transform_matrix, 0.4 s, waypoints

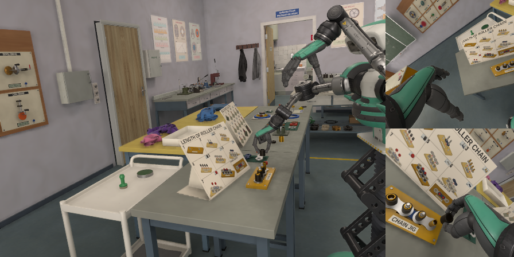R 510 -131 117, 0 0 -100, 97 -26 0, 20, tips 15 30 124, 23 66 125, 6 65 125, -10 43 56, -22 42 51. L 386 279 487, 0 0 -100, -100 0 0, 96, tips 15 12 123, 21 -106 124, 4 -106 125, -13 -107 122, -28 -104 102. Base. Camera 582 1341 584, 18 -96 -22, -98 -17 -9
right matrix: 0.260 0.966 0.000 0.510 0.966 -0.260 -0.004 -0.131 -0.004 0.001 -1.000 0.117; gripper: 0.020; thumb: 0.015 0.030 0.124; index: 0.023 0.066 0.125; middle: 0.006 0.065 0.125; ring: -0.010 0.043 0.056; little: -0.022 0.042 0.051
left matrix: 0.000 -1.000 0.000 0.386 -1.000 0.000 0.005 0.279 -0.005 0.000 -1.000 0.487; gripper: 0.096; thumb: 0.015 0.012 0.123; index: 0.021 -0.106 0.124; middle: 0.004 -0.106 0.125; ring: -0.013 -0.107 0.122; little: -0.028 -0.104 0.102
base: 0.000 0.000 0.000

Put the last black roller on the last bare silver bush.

right matrix: 0.253 0.967 0.004 0.505 0.967 -0.253 0.000 -0.117 0.001 0.004 -1.000 0.092; gripper: 0.005; thumb: 0.016 0.041 0.121; index: 0.023 0.061 0.124; middle: 0.006 0.059 0.123
